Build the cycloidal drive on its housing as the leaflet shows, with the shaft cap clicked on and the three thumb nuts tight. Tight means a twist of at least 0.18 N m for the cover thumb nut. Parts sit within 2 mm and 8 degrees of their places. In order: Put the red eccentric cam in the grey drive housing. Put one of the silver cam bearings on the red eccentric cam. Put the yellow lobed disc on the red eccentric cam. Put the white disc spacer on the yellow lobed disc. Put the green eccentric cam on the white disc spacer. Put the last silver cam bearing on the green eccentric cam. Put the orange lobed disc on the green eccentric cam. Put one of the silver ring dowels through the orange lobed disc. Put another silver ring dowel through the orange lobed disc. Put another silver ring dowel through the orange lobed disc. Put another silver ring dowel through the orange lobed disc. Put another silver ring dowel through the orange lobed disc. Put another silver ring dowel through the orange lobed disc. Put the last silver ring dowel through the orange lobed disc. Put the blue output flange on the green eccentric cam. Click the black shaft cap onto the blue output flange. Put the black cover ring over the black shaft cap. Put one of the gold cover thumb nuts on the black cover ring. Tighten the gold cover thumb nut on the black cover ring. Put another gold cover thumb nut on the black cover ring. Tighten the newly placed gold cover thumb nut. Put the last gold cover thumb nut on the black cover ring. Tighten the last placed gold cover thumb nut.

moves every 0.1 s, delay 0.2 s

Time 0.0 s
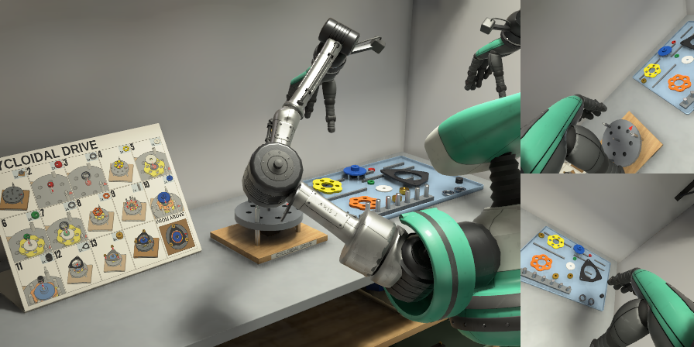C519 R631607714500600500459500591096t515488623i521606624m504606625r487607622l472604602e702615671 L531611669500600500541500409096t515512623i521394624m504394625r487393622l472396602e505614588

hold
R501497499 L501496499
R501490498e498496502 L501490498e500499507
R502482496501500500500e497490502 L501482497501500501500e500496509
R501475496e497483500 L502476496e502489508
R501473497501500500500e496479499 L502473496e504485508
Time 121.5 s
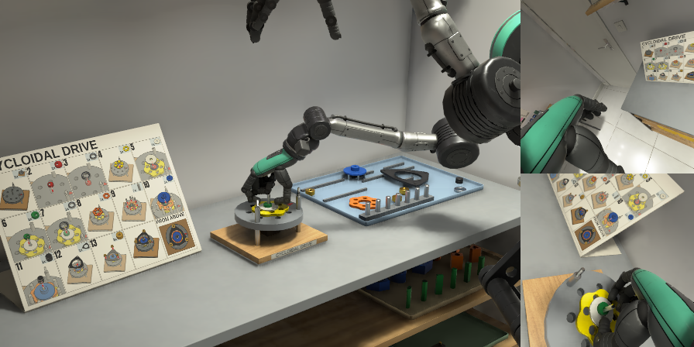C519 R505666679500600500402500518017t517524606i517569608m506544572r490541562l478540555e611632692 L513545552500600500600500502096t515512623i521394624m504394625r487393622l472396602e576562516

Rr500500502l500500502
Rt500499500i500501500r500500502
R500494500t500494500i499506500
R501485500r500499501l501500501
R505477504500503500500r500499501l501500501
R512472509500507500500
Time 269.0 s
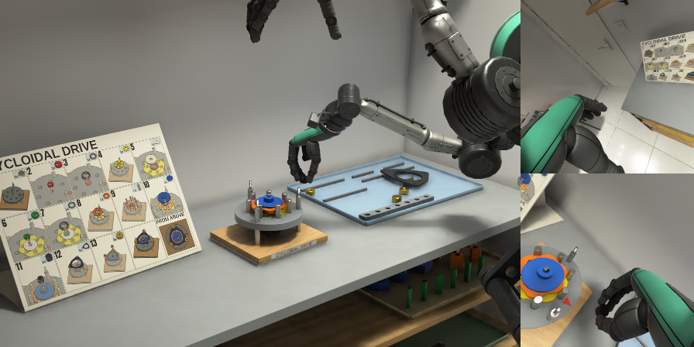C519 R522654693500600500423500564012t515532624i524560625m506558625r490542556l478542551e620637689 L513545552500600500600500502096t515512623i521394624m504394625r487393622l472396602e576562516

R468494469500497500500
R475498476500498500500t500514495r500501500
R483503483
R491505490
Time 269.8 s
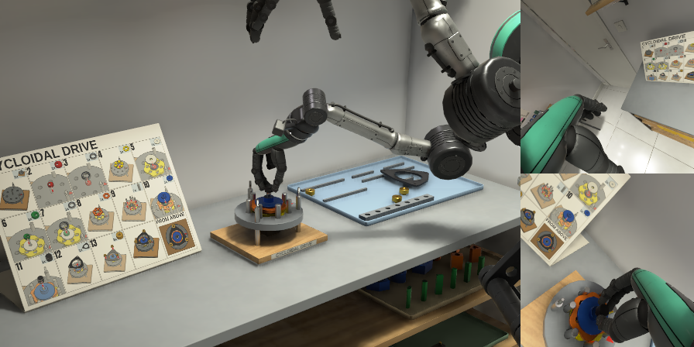C519 R506653677500600500420500561012t515532624i524560625m506558625r490543556l478542551e604634680 L513545552500600500600500502096t515512623i521394624m504394625r487393622l472396602e576562516

hold
R499501500
R499503500
R499503500
R500502500
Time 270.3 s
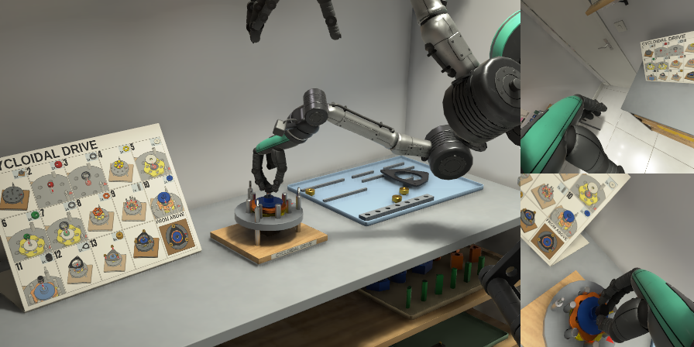C519 R506654677500600500420500561012t515532624i524560625m506558625r490543556l478542551e604634680 L513545552500600500600500502096t515512623i521394624m504394625r487393622l472396602e576562516

R500501500
R500501500
hold
R501501500t502514496i498493497
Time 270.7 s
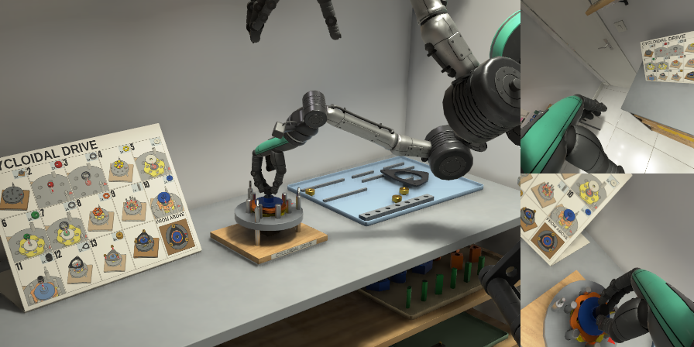C519 R506655678500600500420500561012t515532624i524560625m506558625r490543556l478542551e604634680 L513545552500600500600500502096t515512623i521394624m504394625r487393622l472396602e576562516

hold
R501500501
R500500502
hold
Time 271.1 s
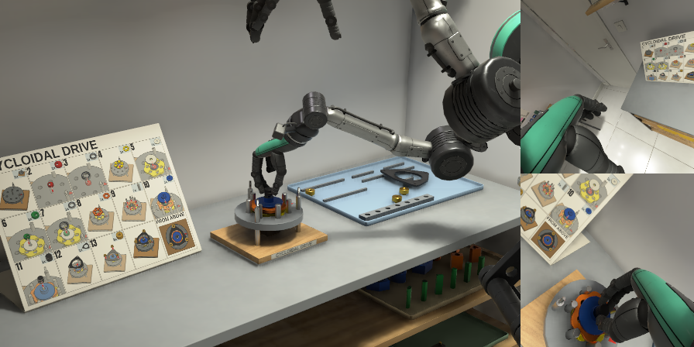C519 R506655678500600500420500561012t515532624i523560625m506558625r490543556l478542551e605634680 L513545552500600500600500502096t515512623i521394624m504394625r487393622l472396602e576562516

R499500501
hold
R500501500
hold
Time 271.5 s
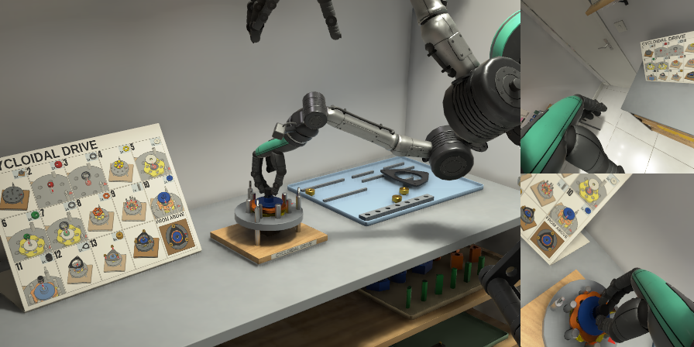C519 R506655678500600500420500561012t515532624i523559625m506558625r490543556l478542551e605634680 L513545552500600500600500502096t515512623i521394624m504394625r487393622l472396602e576562516

R500502499
hold
R500501499
hold
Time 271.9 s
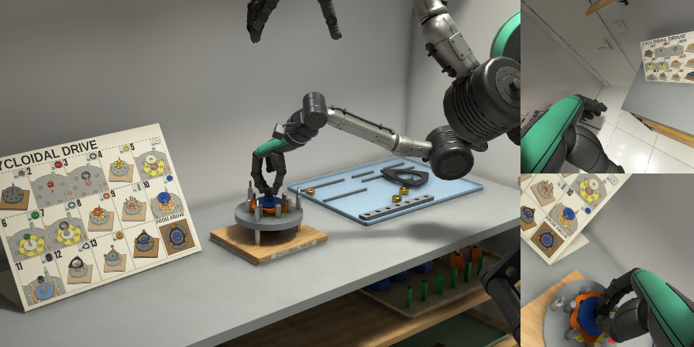C519 R506656678500600500420500561012t515532624i523559625m506558625r490543556l478542551e605634680 L513545552500600500600500502096t515512623i521394624m504394625r487393622l472396602e576562516

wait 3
R500500500
R500501500
R500503500
R500503500
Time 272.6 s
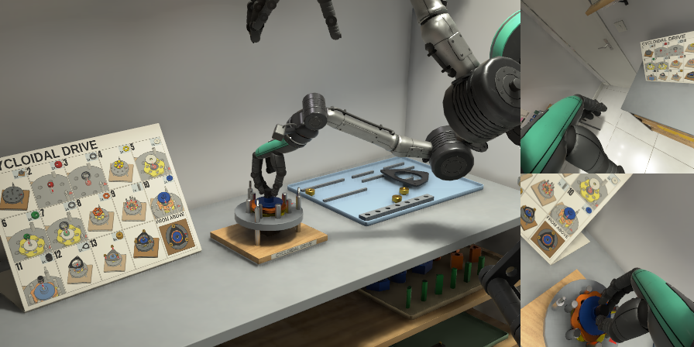C519 R506656678500600500420500561012t515532624i523559625m506558625r490543556l478542551e605634680 L513545552500600500600500502096t515512623i521394624m504394625r487393622l472396602e576562516

R501504500
R500505500
R500506500
R500507500
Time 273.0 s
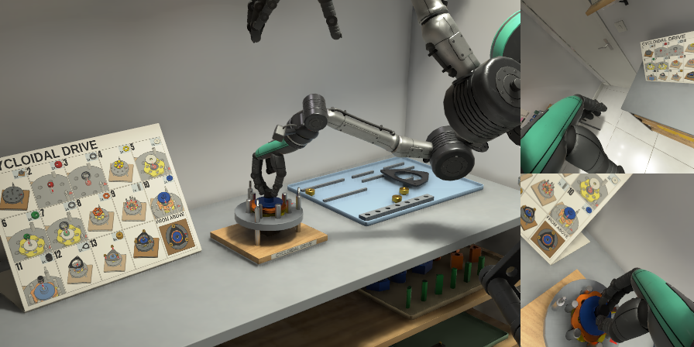C519 R506656678499600500420499561012t515532624i523559625m506558625r490543556l478542551e605634680 L513544552500600500600500502096t515512623i521394624m504394625r487393622l472396602e576562516

R500508500i500494499
R500509500
R499501500500500500500
hold
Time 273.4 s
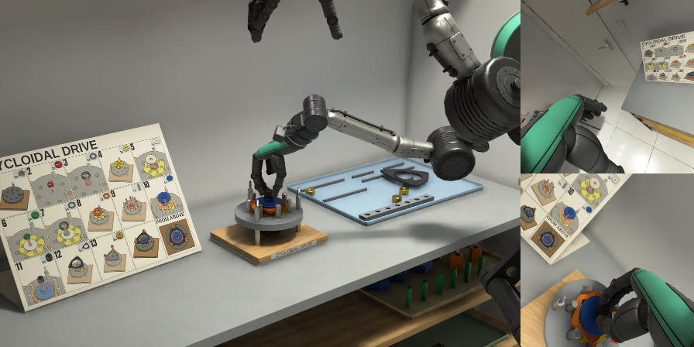C519 R506657678499600500420499561011t515532624i524559625m506557625r490543556l478542551e605634680 L514544552500600500600500502096t515512623i521394624m504394625r487393622l472396602e576562516

R499502500500500499500
hold
hold
hold
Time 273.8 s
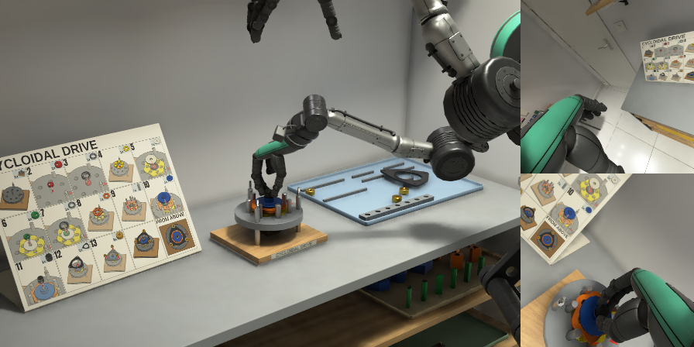C519 R506656678500600500421500561012t515531624i524559625m506557625r490543556l478542551e605634680 L513545552500600500600500502096t515512623i521394624m504394625r487393622l472396602e576562516

R500502500
R500501500
hold
R500500500
R500499500
R500499500
R500498500
hold
R500497500
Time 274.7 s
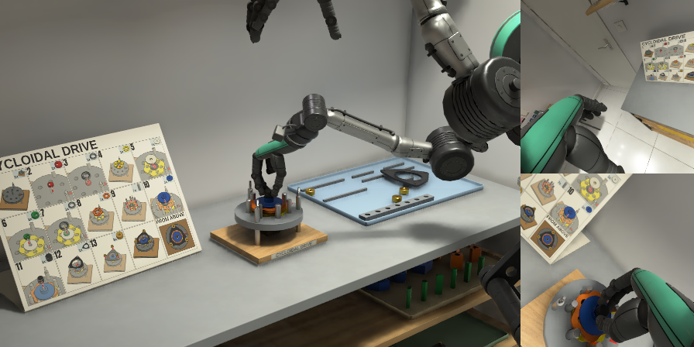C519 R506656678500600500421500561012t515532624i524559626m506558625r490543556l478542551e605634680 L513545552500600500600500502096t515512623i521394624m504394625r487393622l472396602e576562516

R500496500
R500496500
hold
R501499500
hold
R500499500
hold
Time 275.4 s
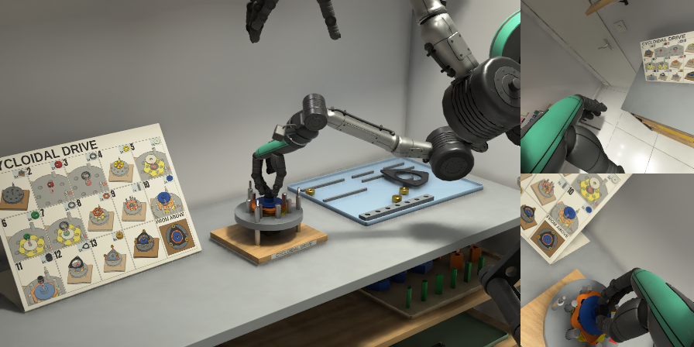C519 R506656678500600500421500561012t515532624i524559626m506558625r490543556l478542551e605634680 L513545552500600500600500502096t515512623i521394624m504394625r487393622l472396602e576562516

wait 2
Rt501512496i498495498m500495498
Rt500505499i499498499m500498499
Rt500499500i500501500m500501500
Rt500499500i501501500m500501500
Rt500499500i501502500m500502500
Rt500498500i500503500m500502500
Rt500496500i500506500m500506500r500500501l500500501
Rm500506500r500499502l501498503
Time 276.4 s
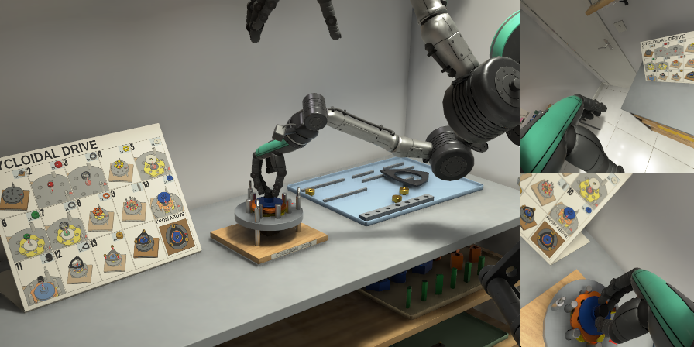C519 R506656678500600500421500561017t515529625i525562625m506560626r490543556l478542551e605634680 L513545552500600500600500502096t515512623i521394624m504394625r487393622l472396602e576562516

Rt500498500i499503500r500498506l501498505
Rt500501500r500499504l500499503
Rl500499502
R500497500r500498503l500500502
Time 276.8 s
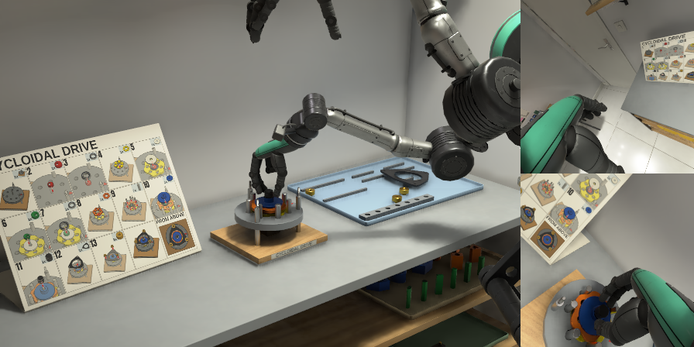C519 R506656678500600500421500561025t515526625i524566626m506566626r490541561l479540555e605634680 L513545552500600500600500502096t515512623i521394624m504394625r487393622l472396602e576562516

R500493500r500498504
R500488500l500500502
R501486500l500500502
R501489500r500501501
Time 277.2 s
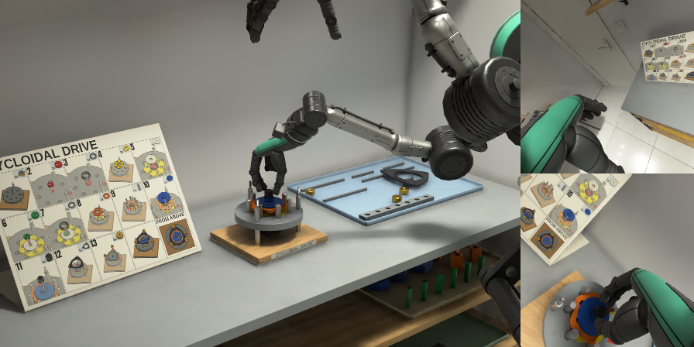C519 R506653678500600500420500561024t515527625i523566626m506566626r490539565l478540557e604634680 L513545552500600500600500502096t515512623i521394624m504394625r487393622l472396602e576562516

Rr500501501
Rl501500501
hold
hold
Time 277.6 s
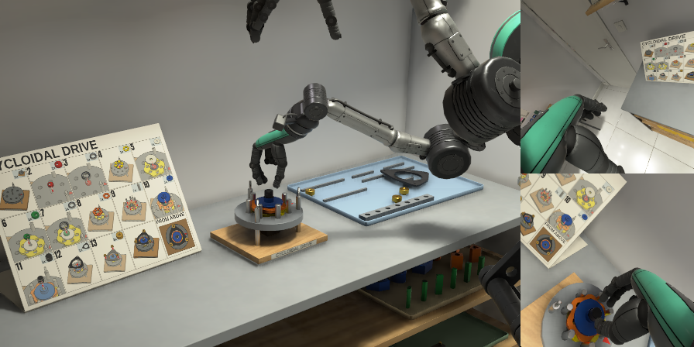C519 R506651678500600500421500561024t515527625i523566626m506566626r490540566l479540559e603633680 L513545552500600500600500502096t515512623i521394624m504394625r487393622l472396602e576562516

Rt500497500i500505501m500498498
Rt500486502i498517503m499486487
Rt500472501i496529501m499481471
Rt501469499i496532497m500481456
Rt500473496i494523495m501491463
Ri495512497
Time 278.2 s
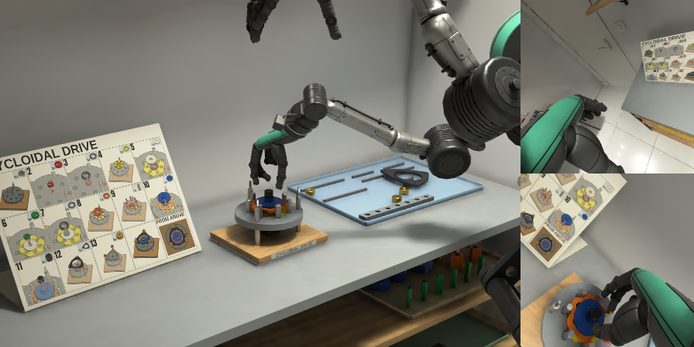C519 R506651678500600500421500561045t515509627i521588628m505549605r490540566l479540559e603633680 L513545552500600500600500502096t515512623i521394624m504394625r487393622l472396602e576562516

Rt500492498m500500493
Rm500500498
hold
Rm500500499
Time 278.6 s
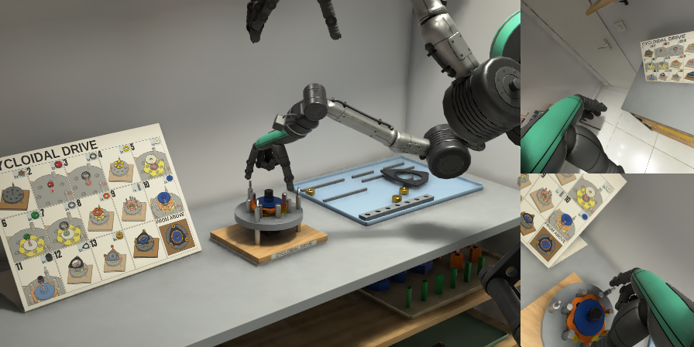C519 R506651678500600500420500561072t515488623i515605624m506544575r490540566l479540559e603633680 L513545552500600500600500502096t515512623i521394624m504394625r487393622l472396602e576562516

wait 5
R504495504t500507502i500494502
R509492509t500512502i500488502
R517494518500497500500t500516501i500485501
R524500526500494500500t500512500i500489500
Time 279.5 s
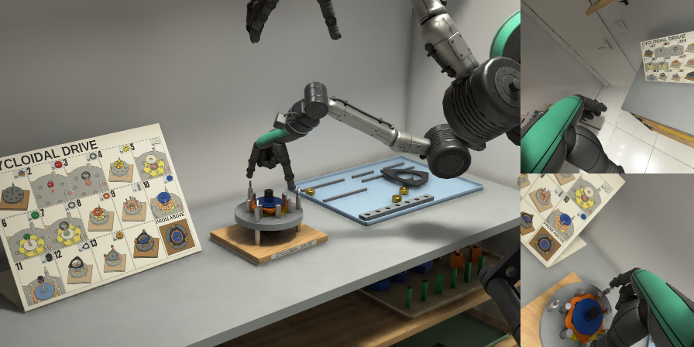C519 R507649679500600500420500561064t515493624i515600626m506544574r490540566l479540559e604633681 L513545552500600500600500502096t515512623i521394624m504394625r487393622l472396602e576562516

R531506534500490501500t500509499i500491499
R536509539500487501500t500511500i500489500
R538510540500486501500t500514500i500488500
R538510540500486501500t500513500i500488500
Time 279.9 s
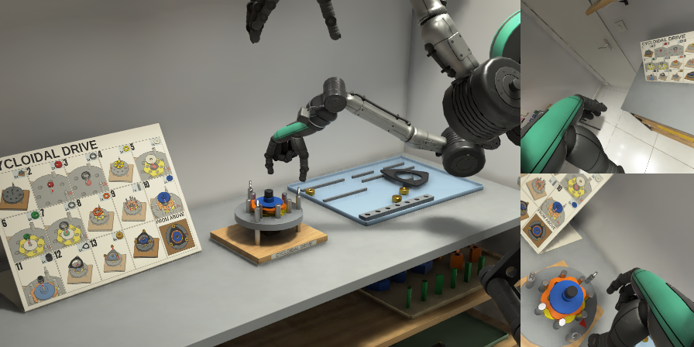C519 R520651693499600500413499549042t515508624i515585625m506544574r490540566l479540559e620636692 L513545552500600500600500502096t515512623i521394624m504394625r487393622l472396602e576562516

R538511540500486501500t500510500i500488500
R538511541500486501500t500508500i500495500
R538511541500485501500t500506500i500495500
R538511541500485501500t500502500i500497500
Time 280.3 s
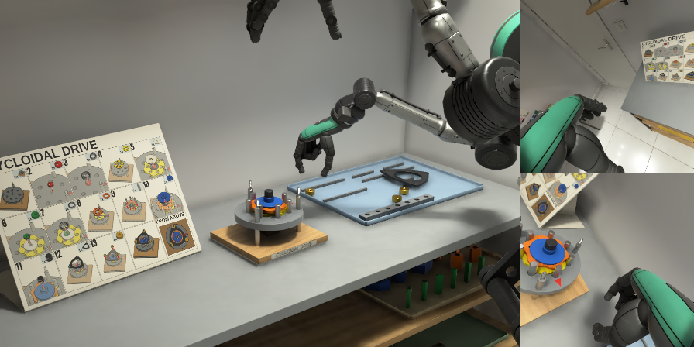C519 R536656710497600499405497530021t515521624i516571626m506543574r490540566l479540559e641634700 L513545552500600500600500502096t515512623i521394624m504394625r487393622l472396602e576562516

R538512541501486501500t500499500i500498500
R538512541501486501500t500505499i500493499m500500499r500500499
R538512541500486501500t500502500i500499500m500500501r499500500
R537512541500486501500t500505499i500495499m500500499
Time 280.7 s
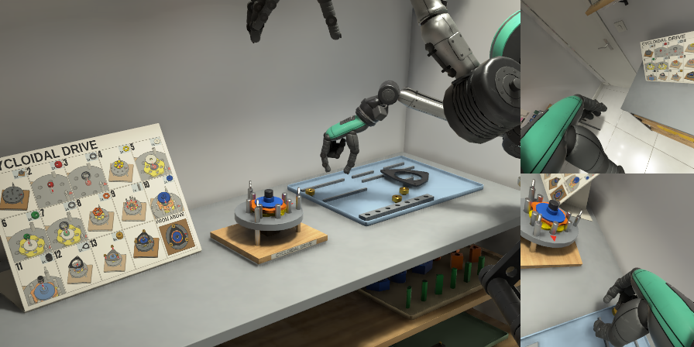C519 R553661728495600499401495509017t515524624i516568625m506543574r490540566l479540559e657629703 L513545552500600500600500502096t515512623i521394624m504394625r487393622l472396602e576562516

R537512542501485501500t499499500i499502500m500500501r500500501
R538512542501485501500
R538512541501486501500t500498501
R538512541501486501500
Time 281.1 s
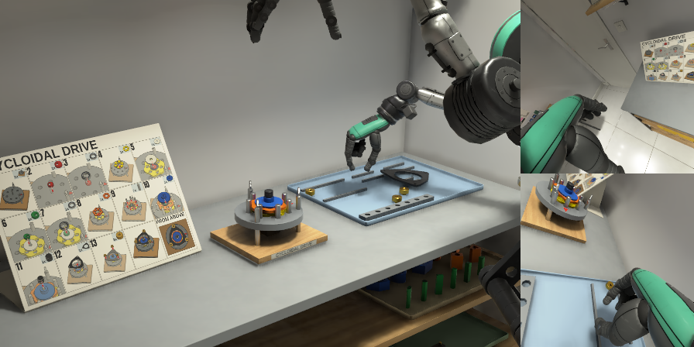C519 R569666746493600498401493488014t515526624i515567625m506543574r490540566l479540559e663624705 L513545552500600500600500502096t515512623i521394624m504394625r487393622l472396602e576562516

R538512541502485501500
R536512540502485501500
R532512535501487501500
R526511530501489501500
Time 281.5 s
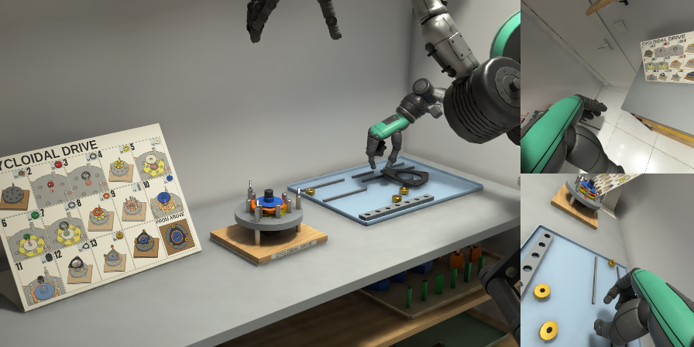C519 R585671763491600498406491467015t515525625i515568625m506543575r490540566l479540559e661620710 L513545552500600500600500502096t515512623i521394624m504394625r487393622l472396602e576562516

R519512522501493500500
R512511514
R506507506
R502502501501500499500
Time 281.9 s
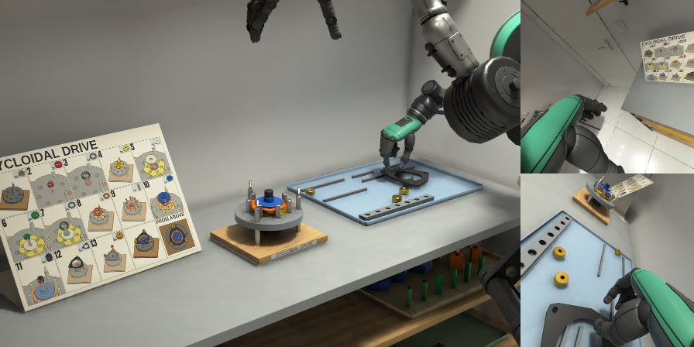C519 R594676773489599497410489457015t515525625i515568625m506543575r490540566l479540559e655616715 L513545553500600500600500502096t515512623i521394624m504394625r487393622l472396602e576562516

hold
hold
hold
R499502499500500499500
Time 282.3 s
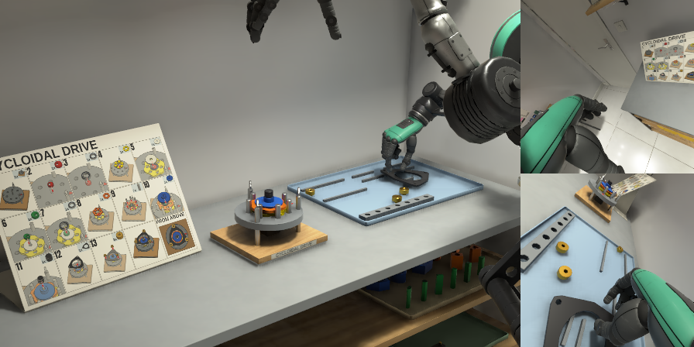C519 R594676773490599498410490457015t515525625i515568625m506543575r490540566l479540559e655616715 L513545552500600500600500502096t515512623i521394624m504394625r487393622l472396602e576562516

R497505498499500498500
R496505498499501498500
R497505498
R497508498500500499500
R498512499
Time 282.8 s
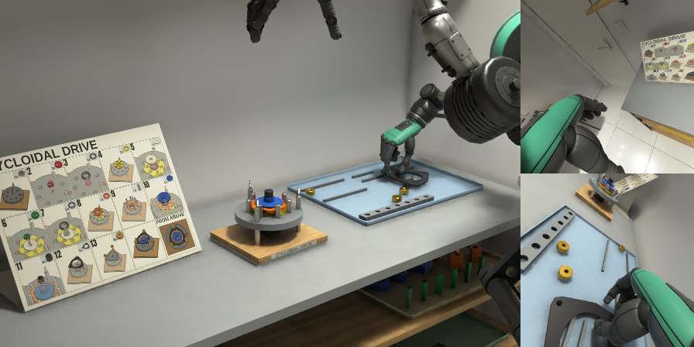C519 R593678772493600497410492457015t515525625i515568625m506543575r490540566l479540559e653616715 L513545552500600500600500502096t515512623i521394624m504394625r487393622l472396602e576562516

R499508500
hold
R500500500
hold
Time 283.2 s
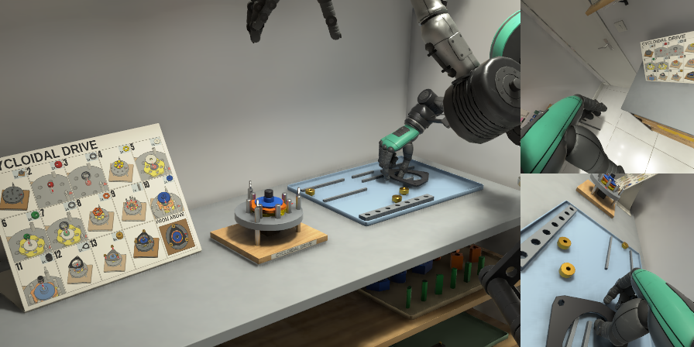C519 R593682772493600497410492457015t515525625i515568625m506543575r490540566l479540559e652617716 L513545553500600500600500502096t515512623i521394624m504394625r487393622l472396602e576562516

Rt500505499i500498500
Rt500507499i500496500
Rt500506500
Ri500496500
Rt500503500i500496500
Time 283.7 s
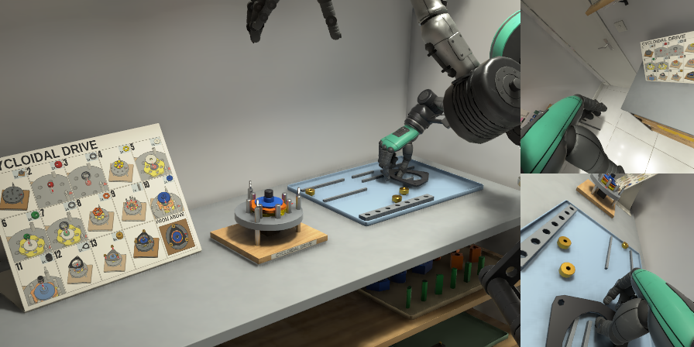C519 R593682772493600497410493457008t515531624i515565625m506543575r490540566l479540559e652617716 L513545552500600500600500502096t515512623i521394624m504394625r487393622l472396602e576562516

Rt500504500i501496500
Rt500505500i501495500
Rt500503499i500497499m500500499r500500499
Rt501507497i501493497m500500497r500500497l500500498
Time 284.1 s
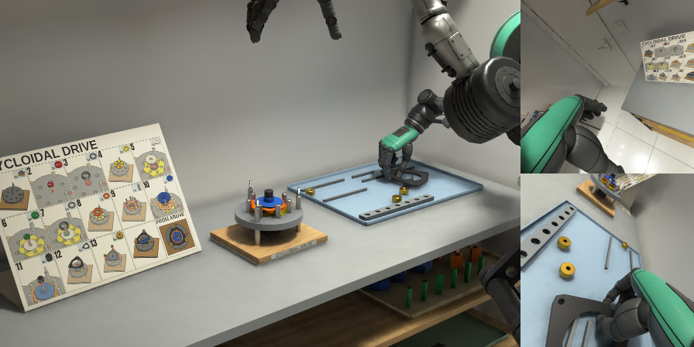C519 R593682772493600497410493457005t515533625i516562626m506543575r490540566l479540559e652617716 L513545552500600500600500502096t515512623i521394624m504394625r487393622l472396602e576562516

Rt501509496i501490496
Ri501491497m500500497r500500497l501500497
Rt500510498m500500497r500500497
Rm500500497r500500497l501500498
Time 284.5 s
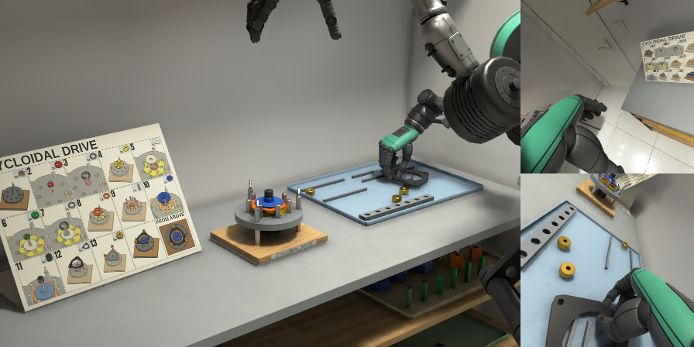C519 R593682772493600497410493457004t515533624i516561625m506544571r490540563l479540557e652617716 L513545552500600500600500502096t515512623i521394624m504394625r487393622l472396602e576562516

Rm500500497r500500497l500500498
Rt501510497m500500497r500500497l500500498
R500498500
R499492498m500500497r500501497l500501498
R496485495
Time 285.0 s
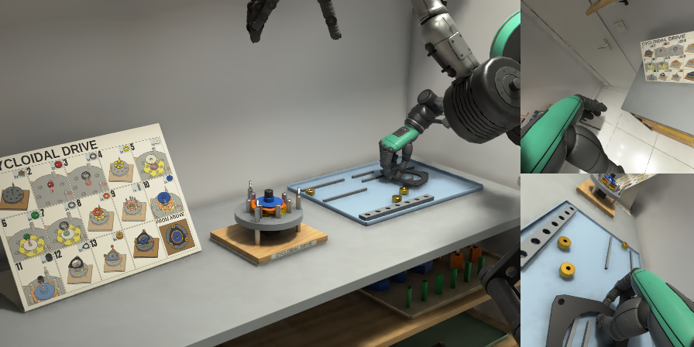C519 R593682772493600497410493457004t515534624i515561625m506544567r491540559l479540554e652617716 L513545552500600500600500502096t515512623i521394624m504394625r487393622l472396602e576562516

R488481487500501500500t501509497m500500497l500501498
R480479479499503500500
R472479472499504500500m500501498r499501499
R466478467500505499500l500501499
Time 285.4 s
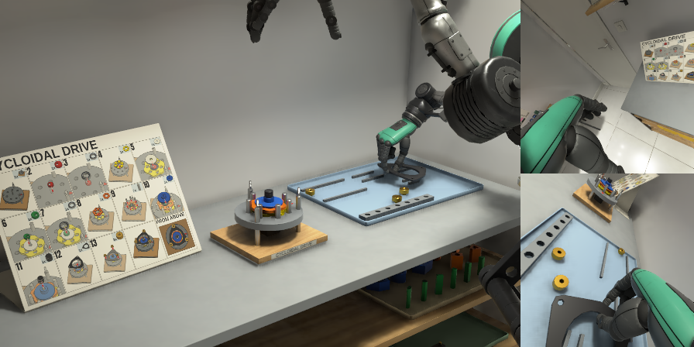C519 R588675767494600497409493459004t515534624i515561625m506544564r491541557l479541552e656618713 L513545553500600500600500502096t515512623i521394624m504394625r487393622l472396602e576562516

R463478464500506499500
R463479463500506500500
R462479463499505500500m500500499r500502499
R462480463499505499500
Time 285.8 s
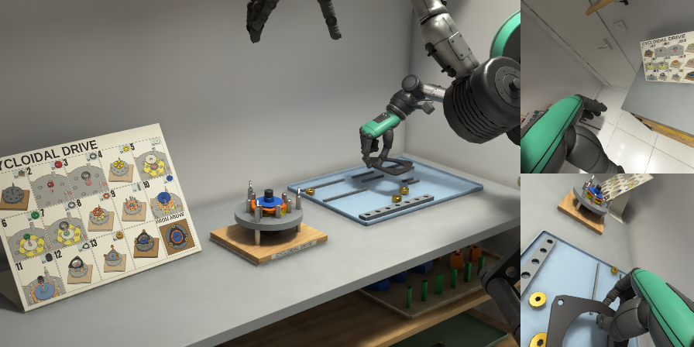C519 R572665752495600498406494466004t515534624i515561625m506545563r490542557l478542551e658621710 L513545552500600500600500502096t515512623i521394624m504394625r487393622l472396602e576562516

R462480464500506500500
R462480463500506500500e490497506
R462481463500506500500
R462483462500506499500
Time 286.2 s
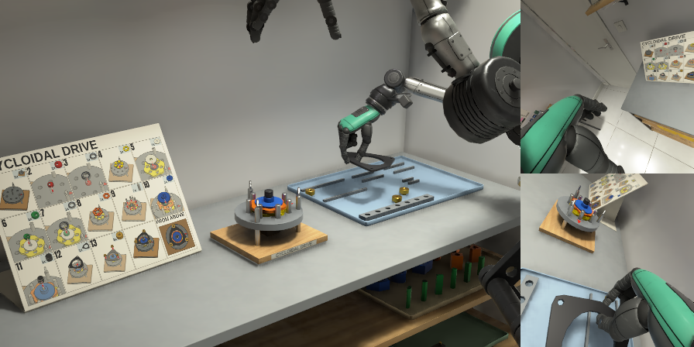C519 R556657737496600498403496474004t515534624i515561625m506545562r490543556l478542551e655621712 L513545552500600500600500502096t515512623i521394624m504394625r487393622l472396602e576562516

R461486462499506500500
R460488462499506500500
R460491462500506500500
R460492462500506500500
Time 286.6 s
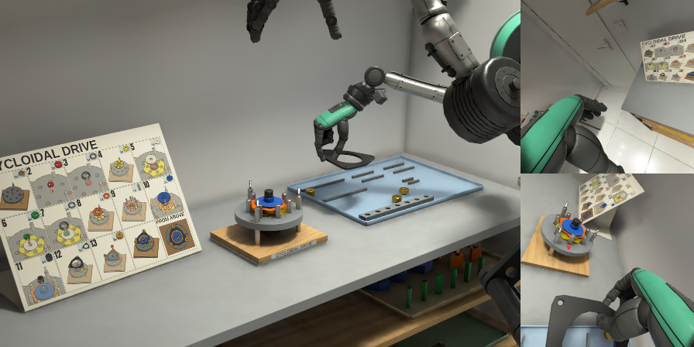C519 R539651721497600498402497483004t515534624i515561625m506545562r490543556l478542551e645619715 L513545552500600500600500502096t515512623i521394624m504394625r487393622l472396602e576562516

R460495462500506500500
R460496462500506499500e458504491
R460497462500506499500e456508484
R459497461500506500500e455509478
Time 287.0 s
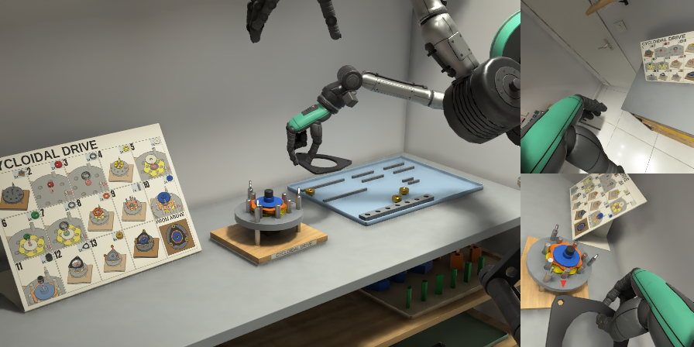C519 R522649705499600499400499491004t515534624i515561625m506545562r490543556l478542551e628618715 L513545552500600500600500502096t515512623i521394624m504394625r487393622l472396602e576562516

R460498462500506500500
R461498462500505500500
R465499466500505500500
R470501471500504500500
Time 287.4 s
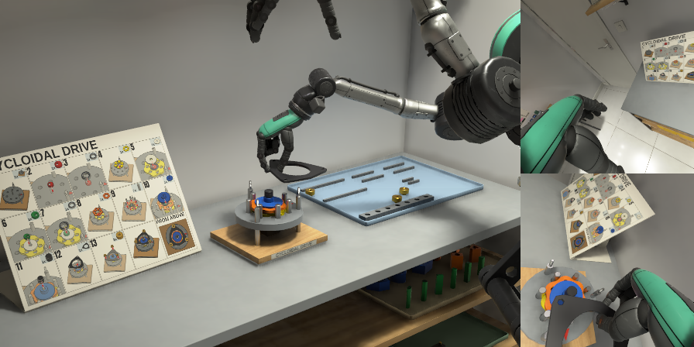C519 R505648688500600500400500500004t515534624i515561625m506545562r490543556l478542551e609621705 L513545552500600500600500502096t515512623i521394624m504394625r487393622l472396602e576562516

R479504479500503500500
R486507486
hold
R498502498
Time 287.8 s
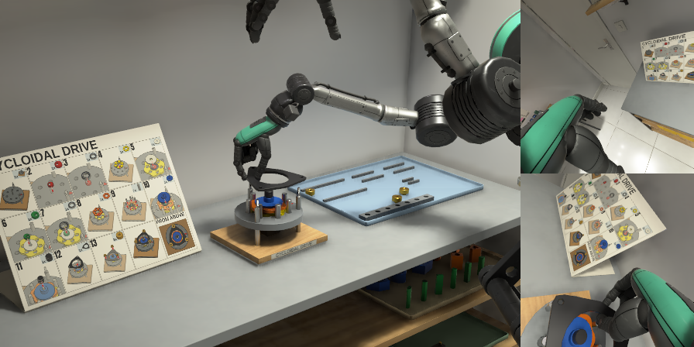C519 R495649679500600500400500504004t515534624i515561625m506545562r490543556l478542551e599621696 L513545552500600500600500502096t515512623i521394624m504394625r487393622l472396602e576562516

hold
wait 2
R501500500
R501502501500500499500
R500503501
